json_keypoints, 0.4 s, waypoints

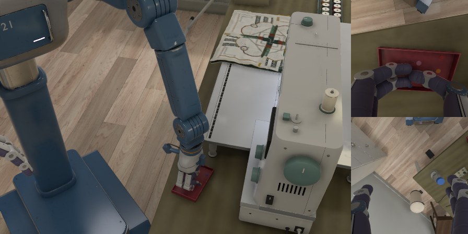R 668 -225 485, 4 -1 -100, 0 100 -1, 126, tips 0 -75 146, 12 74 147, -12 74 147. L 564 259 14, 0 0 -100, -47 88 0, 0, tips 0 8 129, 12 -5 130, -12 -4 130. Camera 1175 -189 1006, -60 40 -69, 57 82 -2
{"right": {"points": [663.8, -224.1, 604.9, 668.0, -297.9, 485.5, 668.1, -151.8, 484.5], "thumb": [0.0, -74.9, 145.6], "index": [11.5, 73.6, 146.7], "middle": [-11.5, 73.6, 146.7]}, "left": {"points": [563.6, 258.9, 133.8, 559.3, 268.1, 13.8, 568.7, 250.5, 13.7], "thumb": [0.0, 7.9, 128.9], "index": [11.5, -4.7, 129.9], "middle": [-11.5, -4.4, 130.5]}}

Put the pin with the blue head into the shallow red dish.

{"right": {"points": [664.3, -225.0, 604.5, 668.1, -298.1, 484.6, 668.2, -152.0, 484.5]}, "left": {"points": [562.0, 257.0, 125.8, 558.1, 266.5, 5.8, 567.5, 248.8, 5.7], "thumb": [0.0, 4.8, 127.1], "index": [11.5, -3.4, 129.0], "middle": [-11.5, -1.0, 128.4]}}
